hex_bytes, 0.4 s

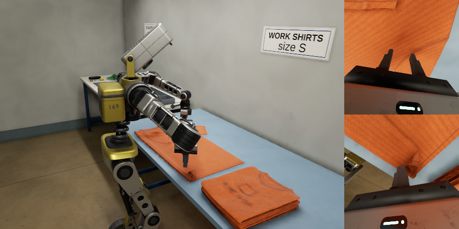R 81 664 1096, 0 100 0, 99 0 -12, 0. L 99 656 1605, 0 100 0, 17 0 99, 45. Base. Camera 724, 1 34 94, 100 -2 0

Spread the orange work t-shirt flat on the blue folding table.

7BA7A192A8107FB85DFA37748957AD8058048E2966800800800
